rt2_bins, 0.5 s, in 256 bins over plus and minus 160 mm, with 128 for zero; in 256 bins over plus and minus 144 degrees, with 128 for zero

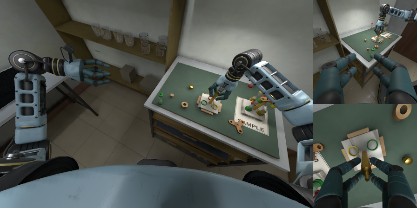R 498 -306 92, 2 2 -100, 65 76 3, 19, tips 18 -16 131, 19 19 131, -19 9 128, -19 -9 128. L 458 240 249, 31 -86 -41, -93 -36 5, 39, tips 19 28 131, 19 -27 131, -19 -27 131, -19 27 131. Base. Camera 123 4 553, 54 3 -84, 6 -100 0

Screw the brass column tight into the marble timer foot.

0 130 143 129 126 128 180 195 128 127 128 128 127 128 128 133 129 128 123 129 128 128 128 128 128 128 168 128 128 128 128 128 128 128 128 128 128 128 128 128 128 128
